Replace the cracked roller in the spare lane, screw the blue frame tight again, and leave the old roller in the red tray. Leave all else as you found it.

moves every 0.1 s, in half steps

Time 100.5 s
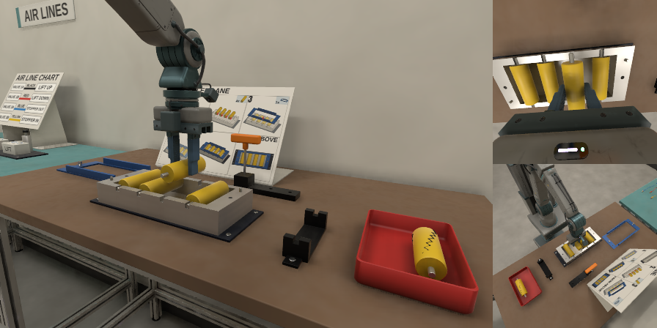C513 R470538390500600500589500455034e436443318

hold
hold
R500514498
R500528498
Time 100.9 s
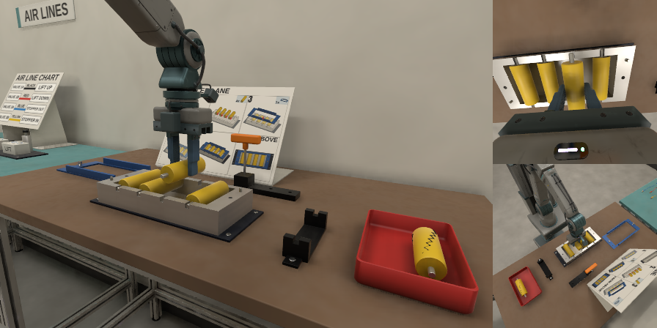C513 R470539390500600500589500455034e437443318

R500534498
R500528498
R500524498
R500524500
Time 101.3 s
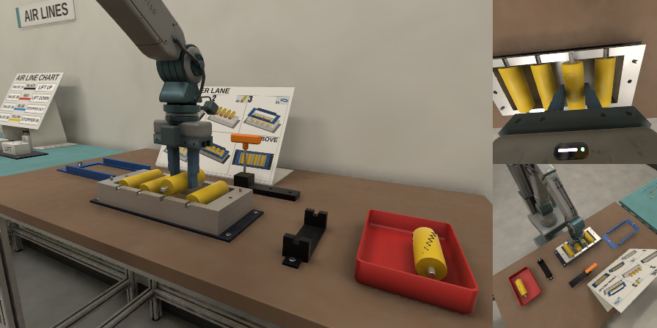C513 R470545389500600500589500455034e438443320

R500524500
R500522500
R500514500
hold
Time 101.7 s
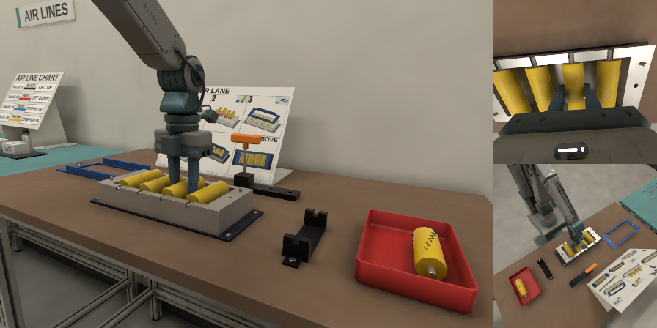C513 R470549389500600500589500455034e439444322

hold
hold
R500500500500500500514
hold
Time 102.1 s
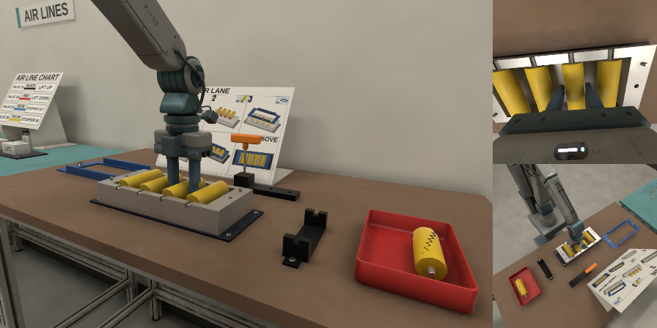C513 R470549389500600500589500455048e439444322

hold
hold
R500490500
R500472500
R498450502
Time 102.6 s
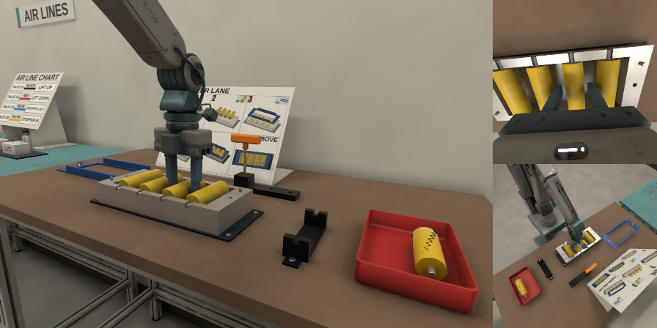C513 R470547389500600500589500455048e438444321

R496436504500496500500
R477438516500484500500
R447454538500466500500
R421474556500452500500
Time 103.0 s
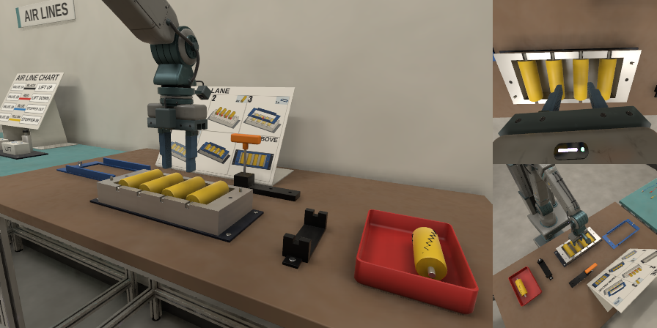C513 R465536393500600500594500465048e436443318

R408492567500444500500
R404502567500440500500
R402506569500440500500
R402504569500440500500
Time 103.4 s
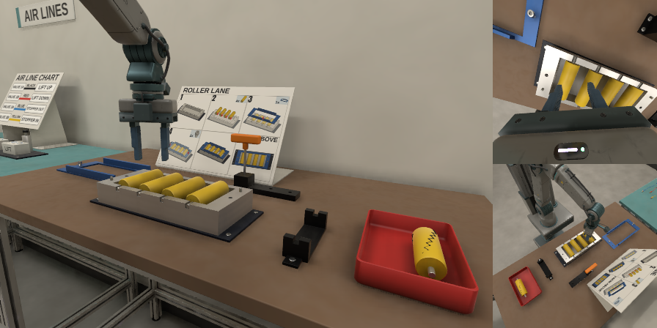C513 R446535406500600500600500504048e435444325

R404504569500440500500
R404504569500440502500
R402504569502440502500
R402506569502438502500
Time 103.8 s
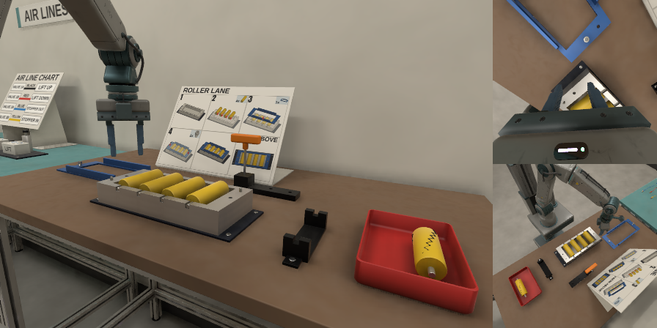C513 R427536420500600500590500544048e434449337

R402510567502438500500
R406520567500440500500
R411532563500440500500
R423538556500446500500
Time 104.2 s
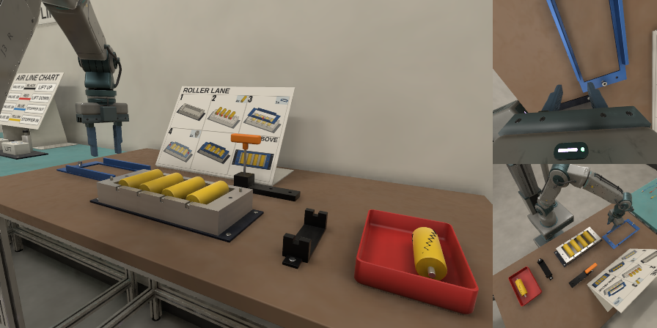C513 R408539433500600499563500578048e430457352

R441534541502458500500
R462522525502474502500
R483510511
hold
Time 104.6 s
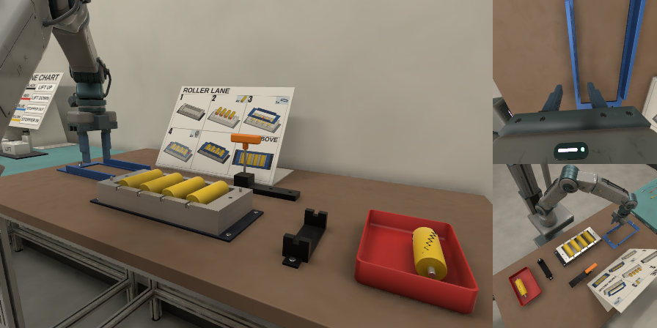C513 R399544439500600500545500589048e428462360

hold
hold
hold
R477510512500500500485
R454522524
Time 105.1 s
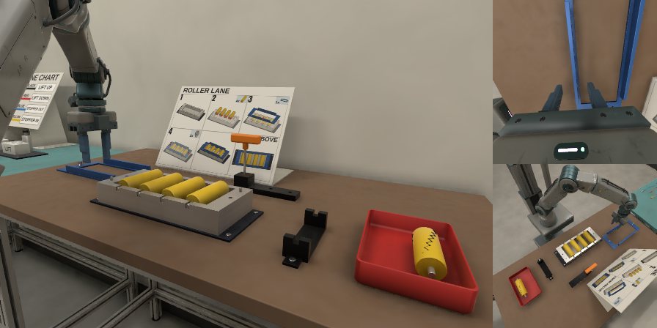C513 R398544439499600500546500589037e428463360

R450542524
R467550515
R485548507
R494538504
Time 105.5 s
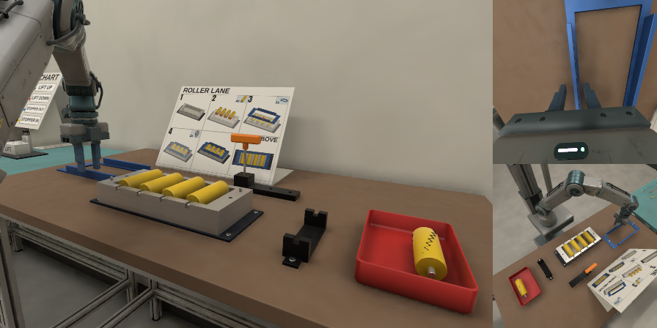C513 R391553443500600500545500589033e424469366

R500522500
hold
hold
hold
